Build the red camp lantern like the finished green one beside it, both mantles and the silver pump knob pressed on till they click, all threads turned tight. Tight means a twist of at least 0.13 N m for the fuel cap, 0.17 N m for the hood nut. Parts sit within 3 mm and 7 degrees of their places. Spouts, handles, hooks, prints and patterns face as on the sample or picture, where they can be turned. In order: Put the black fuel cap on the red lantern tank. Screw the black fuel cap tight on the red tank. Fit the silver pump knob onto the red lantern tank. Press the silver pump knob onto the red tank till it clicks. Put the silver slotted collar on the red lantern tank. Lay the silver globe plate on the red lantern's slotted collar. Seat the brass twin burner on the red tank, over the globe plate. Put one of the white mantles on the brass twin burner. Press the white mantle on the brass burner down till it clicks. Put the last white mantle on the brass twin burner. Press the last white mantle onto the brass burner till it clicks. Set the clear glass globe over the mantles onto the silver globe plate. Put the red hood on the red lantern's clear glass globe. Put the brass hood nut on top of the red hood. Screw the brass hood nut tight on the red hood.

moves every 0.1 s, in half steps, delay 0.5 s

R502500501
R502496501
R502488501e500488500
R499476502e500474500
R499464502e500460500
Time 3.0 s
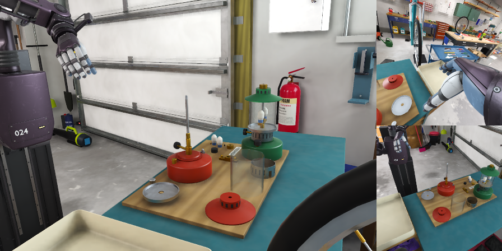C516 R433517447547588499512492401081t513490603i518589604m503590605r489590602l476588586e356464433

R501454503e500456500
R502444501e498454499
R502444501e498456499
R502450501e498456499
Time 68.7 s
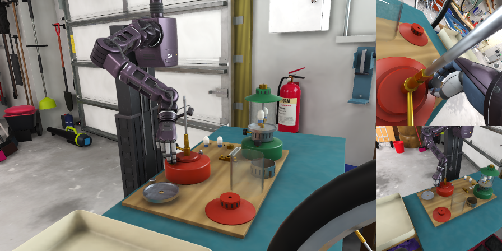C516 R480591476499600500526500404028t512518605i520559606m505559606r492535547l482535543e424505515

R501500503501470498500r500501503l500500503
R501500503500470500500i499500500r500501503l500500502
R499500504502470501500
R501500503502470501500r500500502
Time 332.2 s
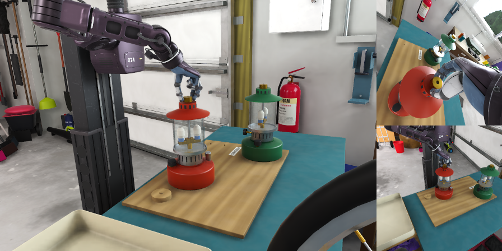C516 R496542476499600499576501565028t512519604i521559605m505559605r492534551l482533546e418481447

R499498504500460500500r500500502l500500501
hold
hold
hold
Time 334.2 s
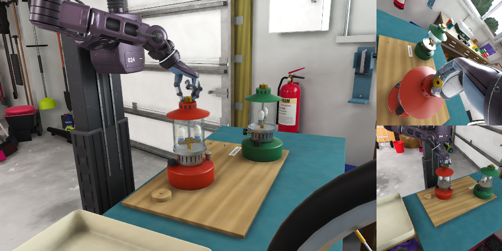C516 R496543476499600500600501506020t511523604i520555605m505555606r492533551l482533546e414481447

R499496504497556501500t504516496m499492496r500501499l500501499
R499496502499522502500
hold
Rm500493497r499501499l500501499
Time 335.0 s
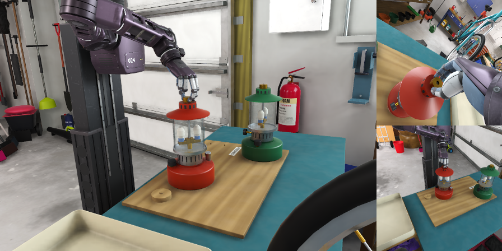C516 R496543476500600501568500427020t512522604i520555605m504554605r492534548l482534543e432477449

R499498504500482500500t500499500i500501500m499501500e486490500
R499498504499442502500t500497500i500503500m500503500
R498498503500406500500t500497500
R497500501500394500500
R497500501500394500500t500499500i500502500m500501500r500500501l500499501
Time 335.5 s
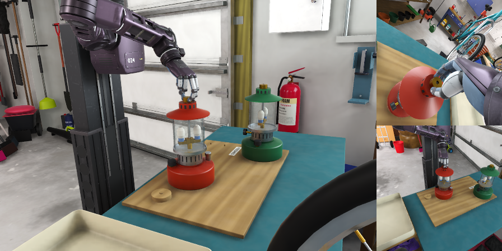C516 R496543476500600501568501427021t513522604i521556606m505555605r491535547l482535543e432477450

R501500503501404498500
R503498502501414498500r500500502
R503498502500420500500l501500501
R502498501500420500500
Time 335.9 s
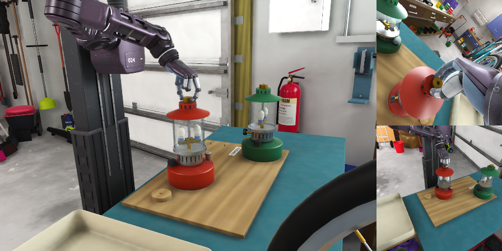C516 R495543476499600500596501472027t512519604i521558606m505558605r491535547l482535543e419478447

R501500503500418500500r500500502l501499502
R501500503501412498500i499500500m501500500r500500503l501498503
R499500504503398499500r500500503l500499505
R499500504503388499500r500501503
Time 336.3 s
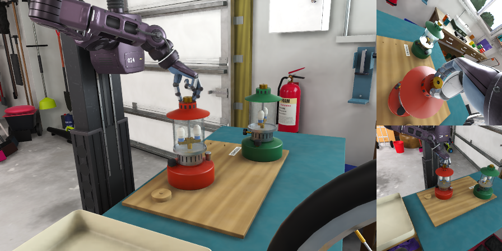C516 R496542476499600500594501534028t512519604i521560606m504559605r491535549l482534544e415478447

R501500506501390498500r500500502e581510512
R501498506500404500500
R501498503500442500500r500499501
R499498502500478500500
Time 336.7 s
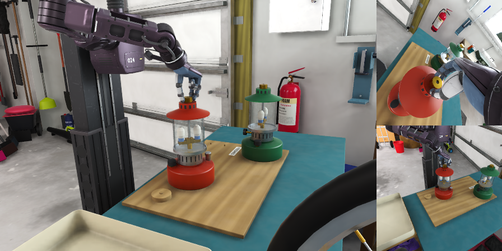C516 R495543476499600500557501582028t512519604i520560606m505559605r491534552l482533547e422483447

hold
Rr500500501
Rt500501500i500498500m500499500
Rt500505500i500494500m500495500
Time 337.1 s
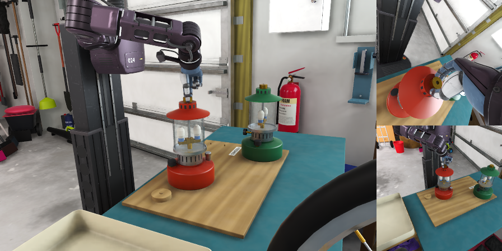C516 R496542476499600501497499600028t512519604i520560606m505559605r491534554l482533549e436485449

R499500504500504500500m500495500
R498500503498532499500t500504500i500494500m500495500
R499500502497576501500i500497499m500498499e439490487
R497500501499606502500t501510497i499495498m500496498r500500499l501500499
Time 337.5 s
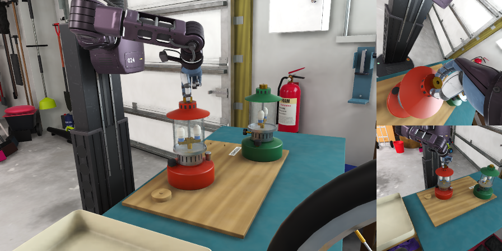C516 R496542476500600501496499600027t512519604i520559606m505559605r491534555l482533550e436485449

R496500502500618500500t503517495i499491497m500493497r500500497l501500498
R498498503498610499500t504517495i498490497m499492497e428478496
R498498503499596497500l500500498
R498498506501586498500r500500498l500500498e461484501
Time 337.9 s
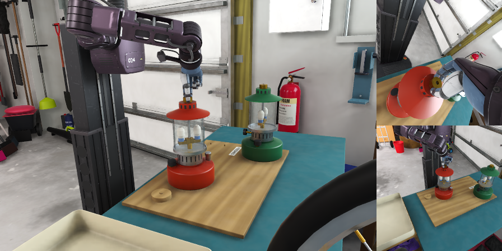C516 R496542476499600499529501596022t511521605i520556606m505555606r492534555l482533550e431484448

R498498506500582500500r500500498e471506497
R498498506500584500500r500500498l500500498e483522496
R499498504500588500500
R499498504498596499500t505516495r500500498l500501498
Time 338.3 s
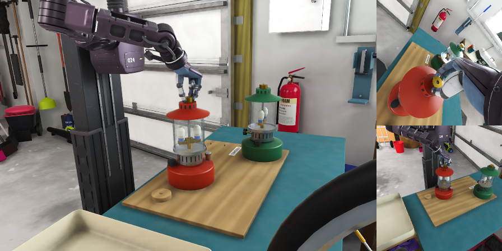C516 R496543476499600499581501558019t511523604i520556605m505555605r492534553l482533547e417480447

R499496504497606501500
R499496504498608499500e576486509
R501496506498602499500r500501498l500501499e592464517
R499496504496568499500e572462518
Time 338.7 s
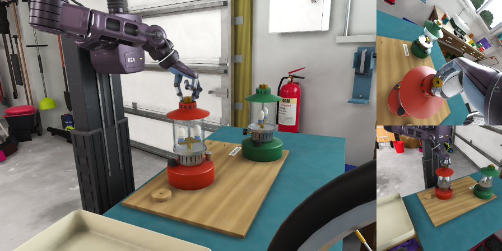C516 R495543476499600501600501504019t511523604i520556605m504555605r492534550l482533545e414482447

R499496504497532501500
hold
hold
R501496503
